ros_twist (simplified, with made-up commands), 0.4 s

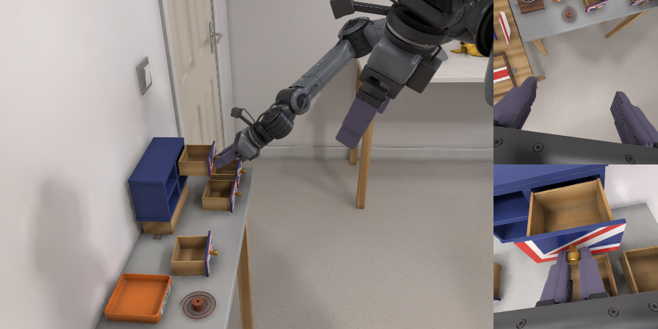R 560 -552 149, 70 -40 -59, -49 -87 0, 15. L 550 67 545, 15 -34 -93, -83 -55 7, 94. Base. Camera 904 517 819, -32 -79 -52, -92 40 -5

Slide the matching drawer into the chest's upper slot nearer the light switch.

right_twist: {linear: {x: 0.042, y: -0.024, z: 0.000}, angular: {x: 0.00, y: 0.00, z: 0.00}}
right_gripper: {position: 0.000}
left_twist: {linear: {x: 0.000, y: 0.000, z: 0.000}, angular: {x: 0.00, y: 0.00, z: 0.00}}
left_gripper: {position: 0.094}
cmd_vel: {linear: {x: 0.000, y: 0.000}, angular: {z: 0.000}}
